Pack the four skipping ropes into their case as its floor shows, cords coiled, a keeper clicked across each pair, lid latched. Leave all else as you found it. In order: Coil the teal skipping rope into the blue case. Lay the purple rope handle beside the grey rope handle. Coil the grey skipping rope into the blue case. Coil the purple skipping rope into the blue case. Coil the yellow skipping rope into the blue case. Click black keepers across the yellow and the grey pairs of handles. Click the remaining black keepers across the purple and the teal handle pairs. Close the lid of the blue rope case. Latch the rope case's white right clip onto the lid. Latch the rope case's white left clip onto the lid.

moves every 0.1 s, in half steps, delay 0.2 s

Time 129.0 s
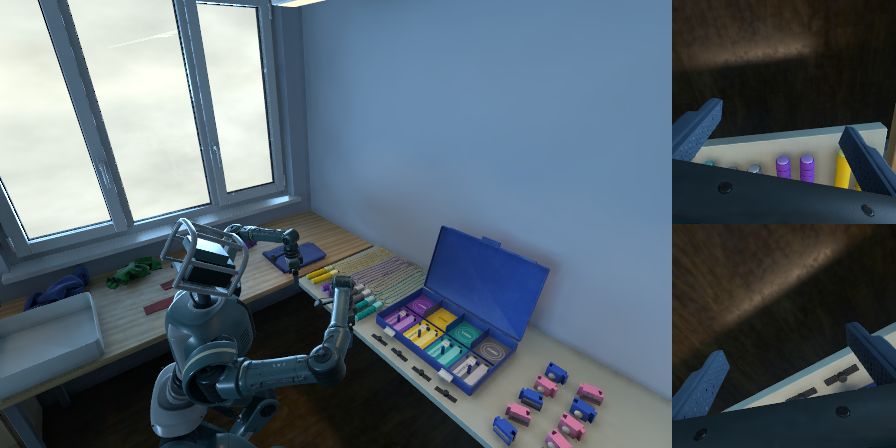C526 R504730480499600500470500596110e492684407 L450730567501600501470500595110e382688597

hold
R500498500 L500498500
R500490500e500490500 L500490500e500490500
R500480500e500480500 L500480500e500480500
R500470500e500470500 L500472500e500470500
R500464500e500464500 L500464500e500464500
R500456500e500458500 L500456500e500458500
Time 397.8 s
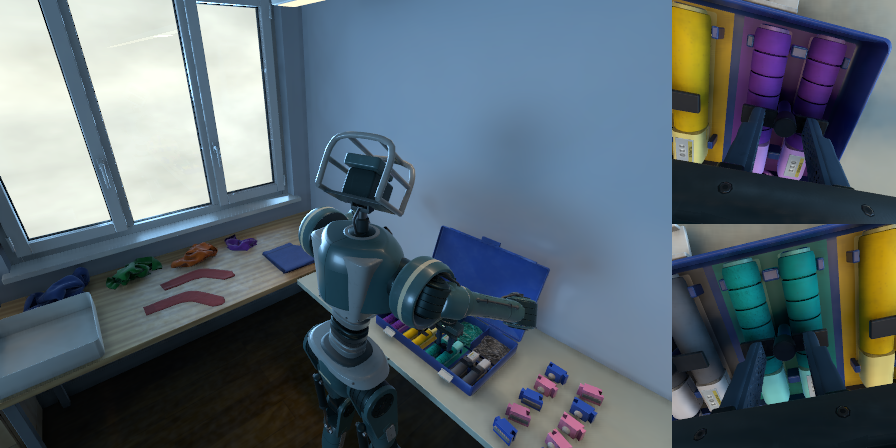C526 R603761494500600500437500578036e627667435 L568759541499600500440499580036e518661577

R502456502500498500503 L499458506500500498494e492468513
R514434514499488496500 L490448528501502496500
R529420528498478490504e513446516 L479450550503506495486
R543412542498466484500 L474462569505508493500
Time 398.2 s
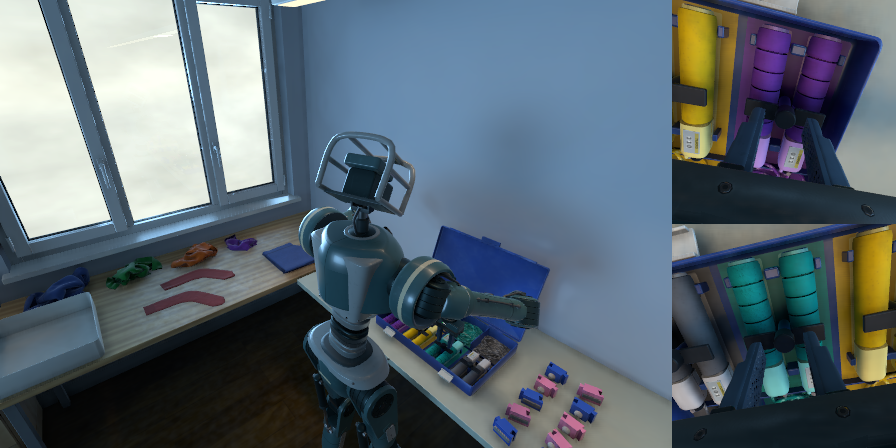C526 R603754495500600500436500577039e629662435 L568753542501600500440500580031e515655580

R552414551497456480504 L469476578505510493491
R557416556497452480500 L468482582505510491500
R560412560497452478504 L468482584505510491494e430472517
R557414558497452478500 L470482581507510491500e435472512
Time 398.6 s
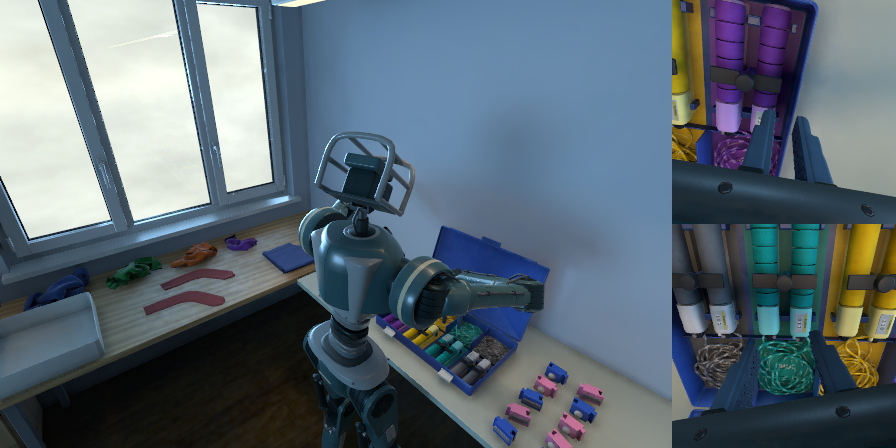C526 R613735504512599500418510556047e630649441 L561746557506600504445500584013e500649585

R560412560497452478505 L470480581507510491495
R557414558497452480500e493446523 L474484567505508493500e460492502
R556412560497452480504e491444520 L481490549503506495500e456498501
R558414560497452480500 L490494526
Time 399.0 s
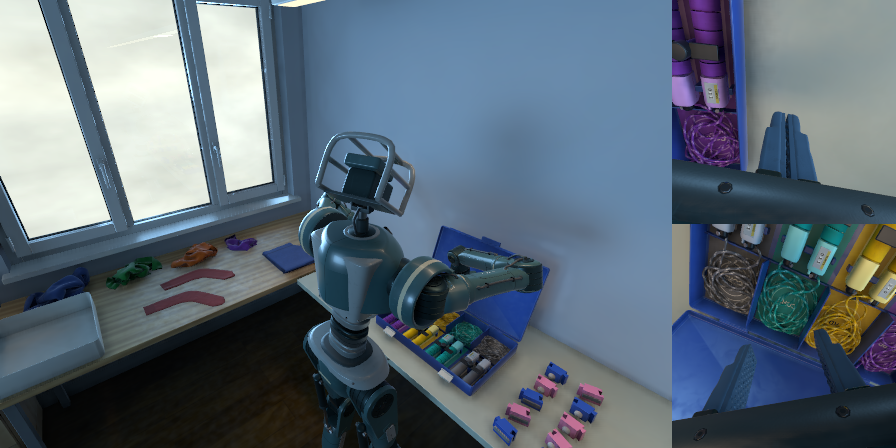C526 R626716517527596505406525524056e629638447 L555741575513599507452500587000e487644587

R558412560499452478504
R558412560499452478500
R556412560497450478505 L502500500
R554412561497450478500
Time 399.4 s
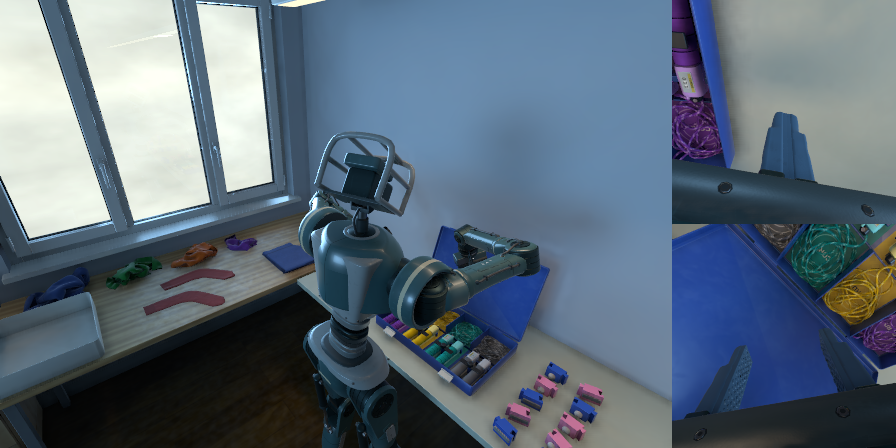C526 R638697530537592515409539489064e626629450 L553740580515599508453500588000e483644587

R552418559499454480503e487472518
R551438557499458482500e485482523
R550466551498466484500
R543506540498480490500
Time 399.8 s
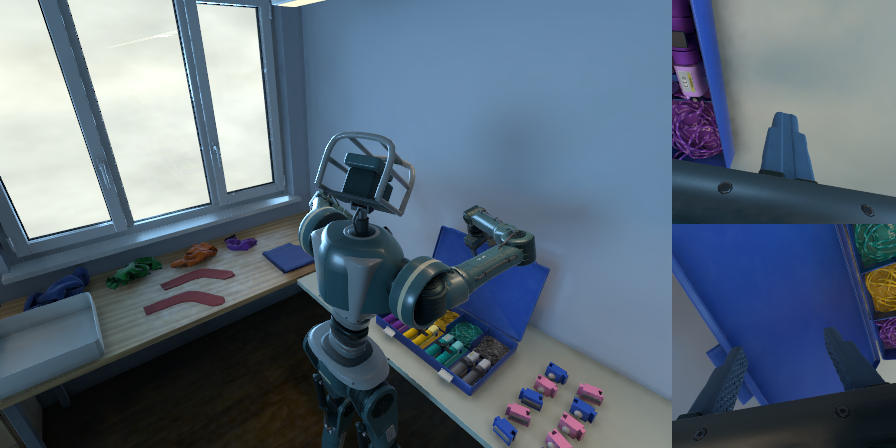C526 R650679544543586528425551458072e623623455 L553740580515599508453500588000e483644587

R535538529
R528548522
R521542517
R511524508
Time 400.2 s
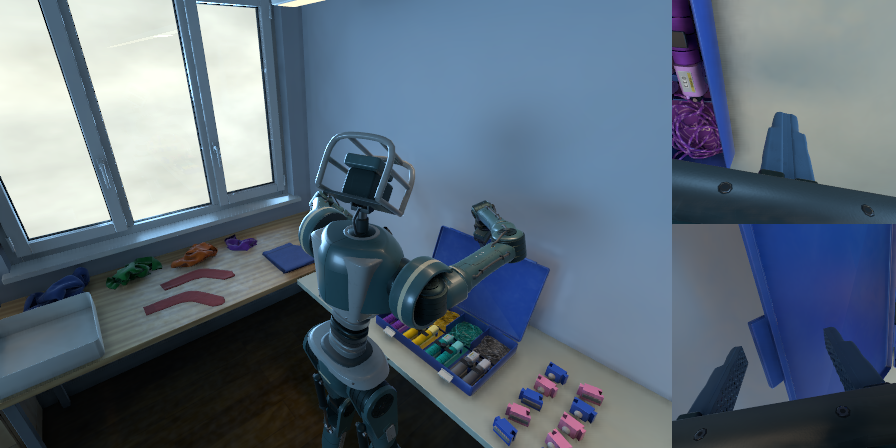C526 R659682552543584533433554449072e621629461 L553740580515599508453500588000e483644587

hold
hold
hold
hold
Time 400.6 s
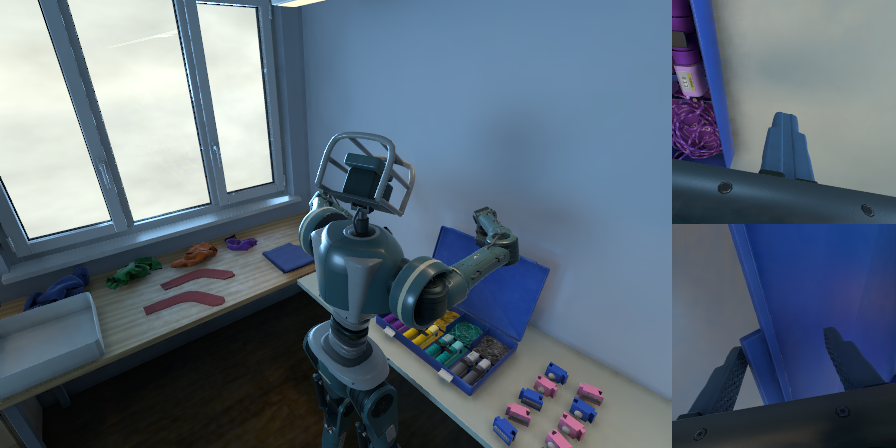C526 R661686553544584533434555449072e620632463 L553740580515599508453500588000e483644587

hold
hold
R500500502
hold
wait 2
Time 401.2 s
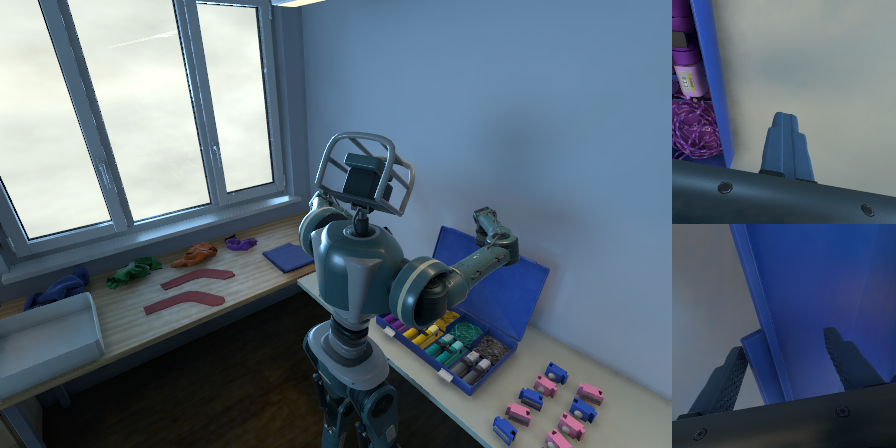C526 R661686554544584533434555449072e620632463 L553740580515599508453500588000e483644587

R484492488500500500491
R468482475500500502480
R456476464e522466456
R449478459500498500482e519464455
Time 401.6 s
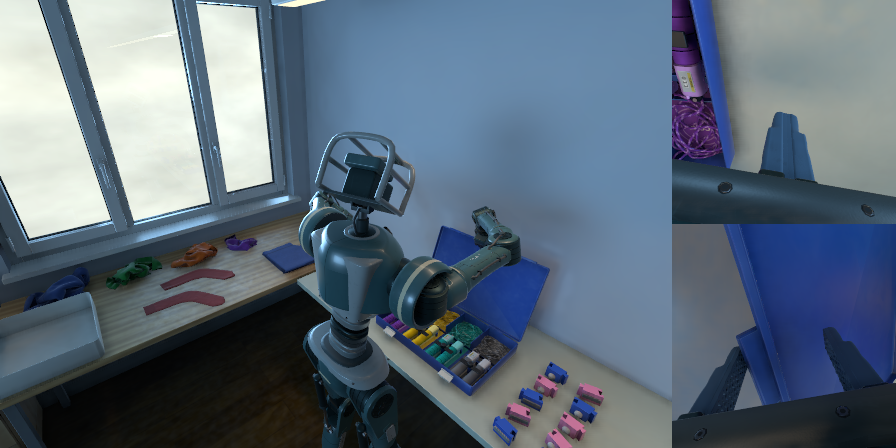C526 R656683550543584533433554449058e622630460 L553740580515599508453500588000e483644587

R440484455e517468455
R434490450500500500504e516472449
R426498443e515476451
R420508437502500498515e513482453
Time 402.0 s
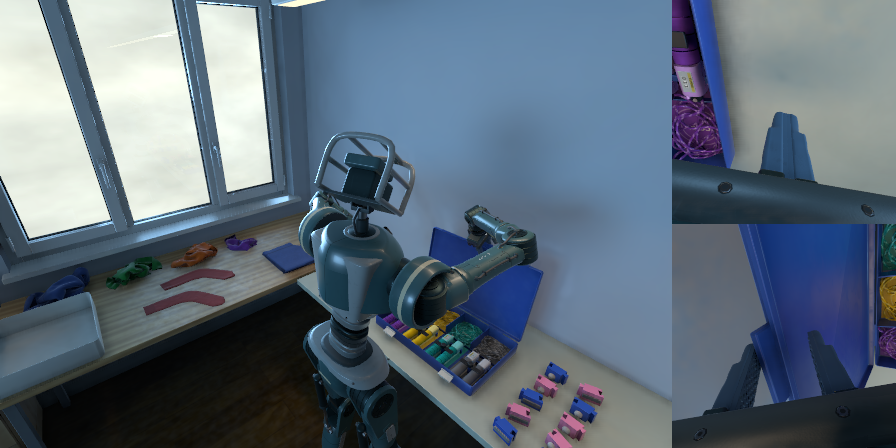C526 R645680541543583534434555449046e626622449 L553740580515599508453500588000e483644587

R417520436503500495500e510490462
R418528438505500493516e508498472
R418538438505500493500e505504483
R420542441505500493520e505510493
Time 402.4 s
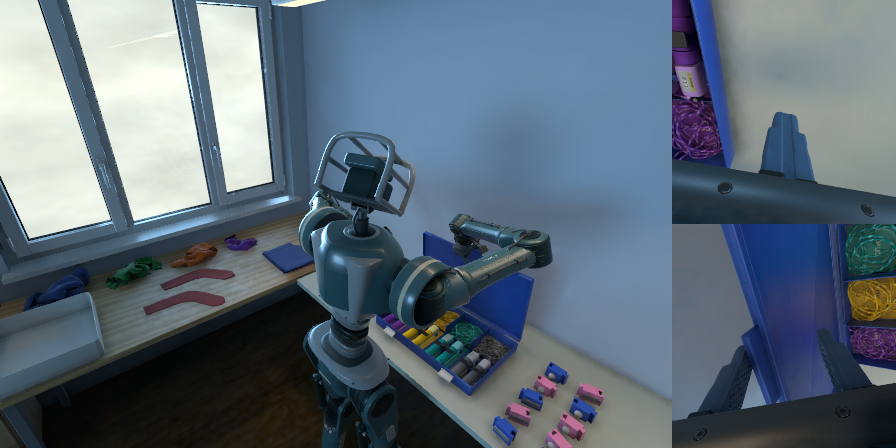C526 R625684526547580537436560451073e628620440 L553740580515599508453500588000e483644587

R425546445503500495500e503516506
R427554446503500495518e502524516
R431562448e500534524
R434570451500500500510
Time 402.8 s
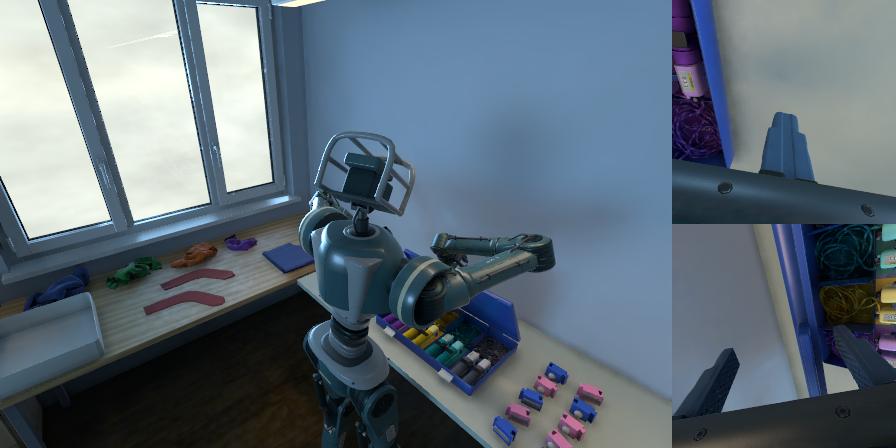C526 R611693515550577539439564453098e629623441 L553740580515599508453500588000e483644587

R438578455
R443584456
R447590460
R454594465498500502500e483574535
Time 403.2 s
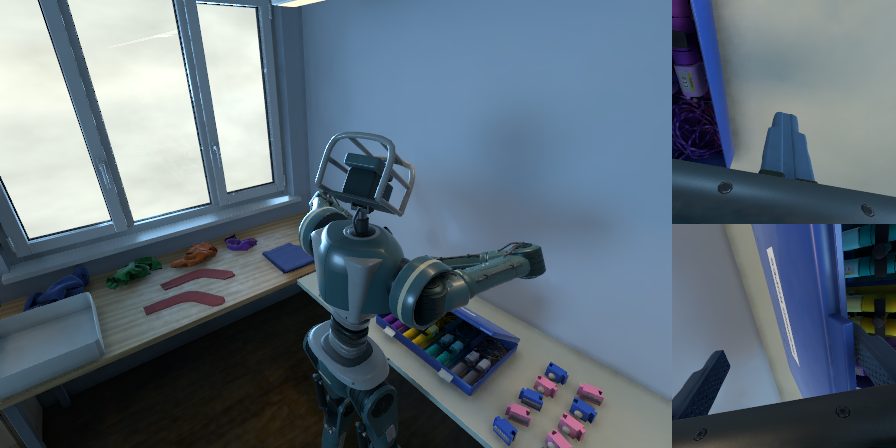C526 R598709505551577539439564454108e628635448 L553740580515599508453500588000e483644587

R464590473497500505500e482566527
R471582480497500505500
R477574483495500505500
R484568486495500507500
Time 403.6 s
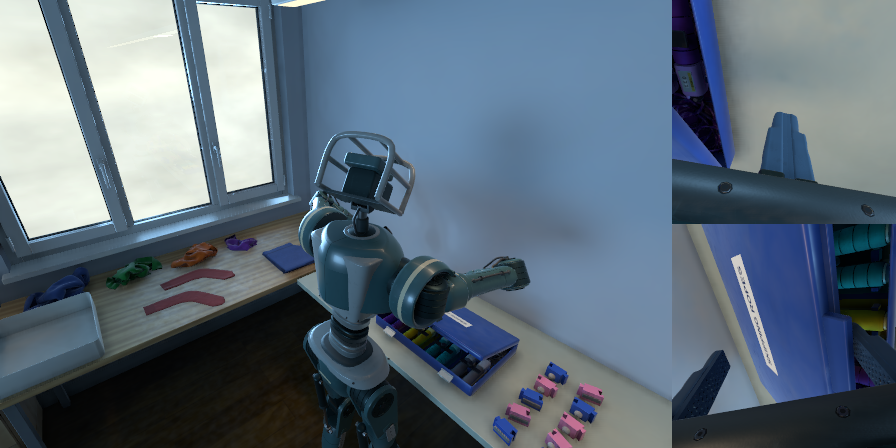C526 R589729499549578538438562453108e624651454 L553740580515599508453500588000e483644587

R489560492497498507500e492546489
R491552493497498505500e495552479
R495544495496500503500e496552472
R498536498e496546472 L504500497
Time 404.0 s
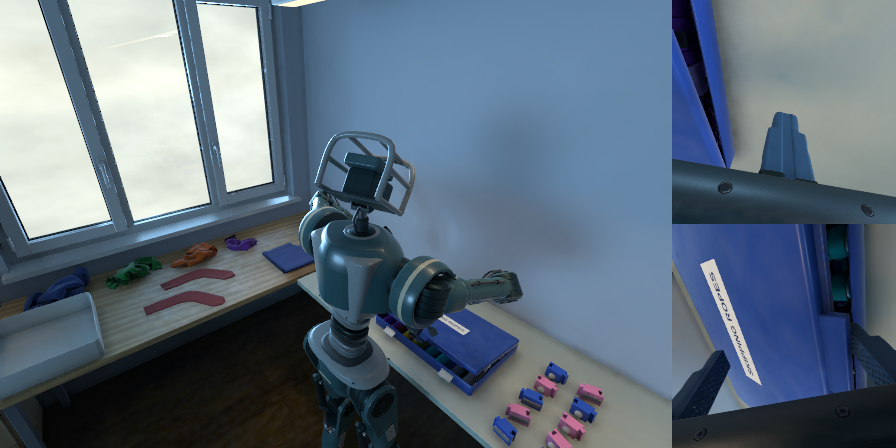C526 R586742496546581536436558451108e622662453 L553740580515599508453500588000e483644587

R500528500 L516502483
R500524500500500502500 L533504467
R500520500 L556508445
R500514500 L574510430
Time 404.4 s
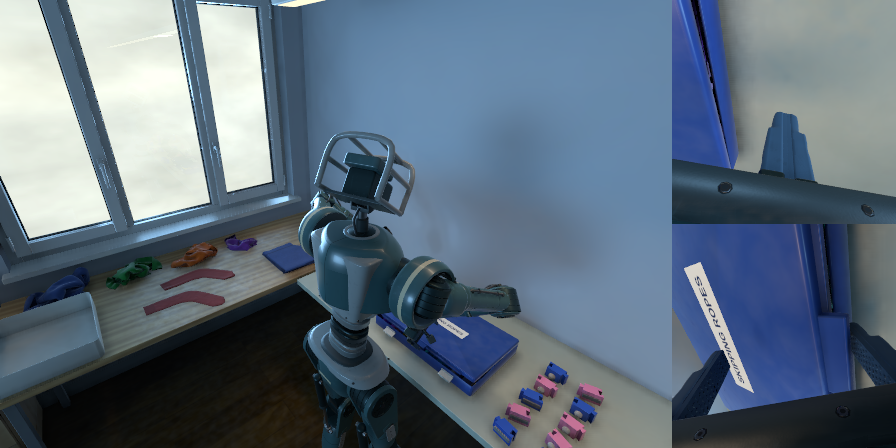C526 R586749496545582535435557450109e621669449 L557741576515599508453500588000e487645587

R500512502e495500509 L581510421e599518483
R500510502e496496513 L581508419e599516475
R502510502e498498510 L581508419e596520467
R502510502 L583510419e595526459
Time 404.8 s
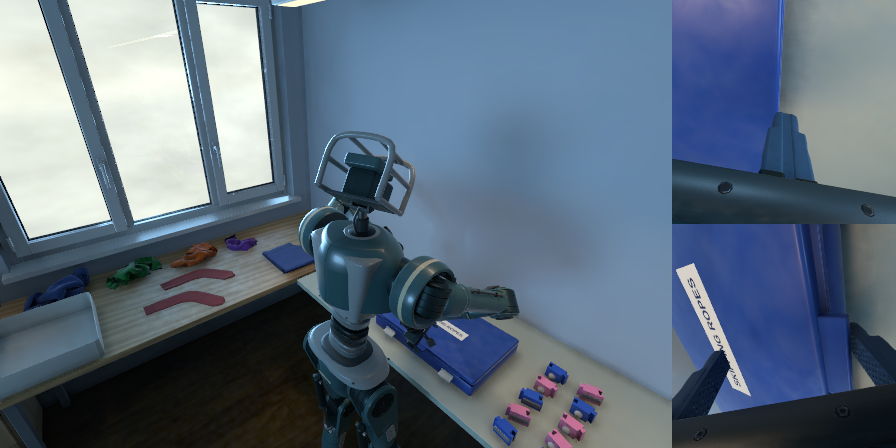C526 R585752496545582535435557450109e620670450 L573743560515599508453500588000e507649584

R502510502 L581510421e588522454
R500510500 L583510419
R496508488502500498500 L581510421
R490506473503500495500 L581508421
